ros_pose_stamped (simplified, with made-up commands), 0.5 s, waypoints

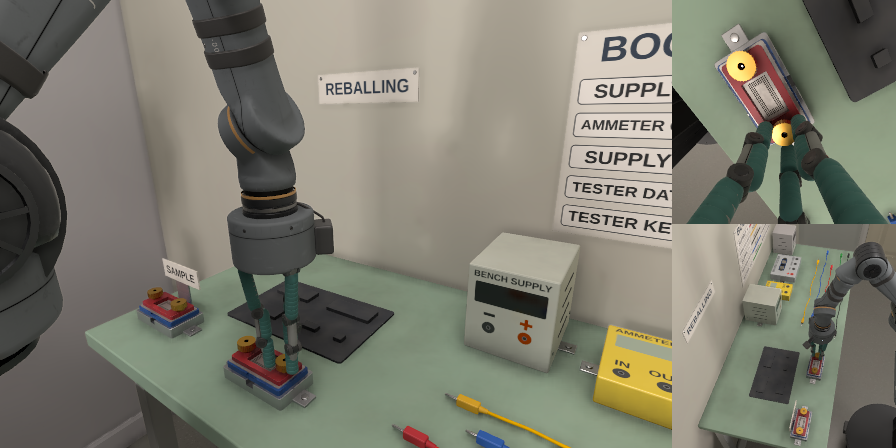R 453 -53 57, 0 0 -100, 97 23 0, 24. Base. Camera 146 -393 384, 74 59 -31, 61 -79 -4
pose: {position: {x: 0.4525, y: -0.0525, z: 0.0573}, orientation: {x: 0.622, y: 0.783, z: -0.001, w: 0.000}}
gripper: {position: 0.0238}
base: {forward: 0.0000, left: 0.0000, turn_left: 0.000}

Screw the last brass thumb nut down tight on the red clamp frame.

pose: {position: {x: 0.4533, y: -0.0517, z: 0.0583}, orientation: {x: 0.939, y: 0.343, z: 0.000, w: 0.001}}
gripper: {position: 0.0215}
base: {forward: -0.0004, left: 0.0000, turn_left: 0.000}
